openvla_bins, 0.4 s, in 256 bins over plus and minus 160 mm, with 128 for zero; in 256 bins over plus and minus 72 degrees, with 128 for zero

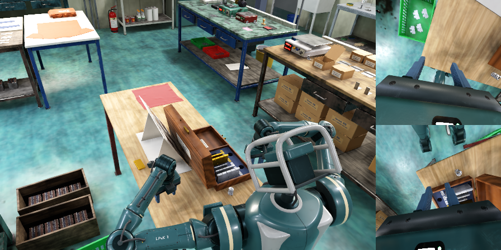R 302 184 1254, -2 81 58, -96 15 -24, 32. L -93 294 1162, -6 72 69, 84 -34 43, 64. Base. Camera 1066, 2 -81 -58

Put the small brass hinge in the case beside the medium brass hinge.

128 128 128 128 128 128 75 128 128 128 128 128 128 148 138 157 124
